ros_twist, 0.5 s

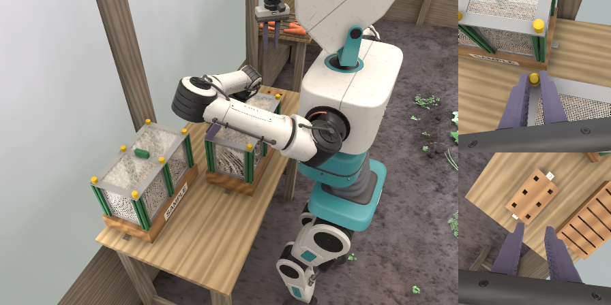R 450 -401 308, 0 0 -100, 78 62 0, 32. L 434 133 243, 47 21 -86, 41 -91 0, 17. Base. Camera -82 867 1025, 37 -61 -70, -87 -48 -4

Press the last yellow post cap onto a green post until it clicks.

right_twist: {linear: {x: 0.000, y: 0.000, z: 0.000}, angular: {x: 0.00, y: 0.00, z: 0.00}}
right_gripper: {position: 0.032}
left_twist: {linear: {x: 0.000, y: -0.001, z: -0.001}, angular: {x: 0.00, y: 0.00, z: 0.00}}
left_gripper: {position: 0.000}
cmd_vel: {linear: {x: 0.000, y: 0.000}, angular: {z: 0.000}}
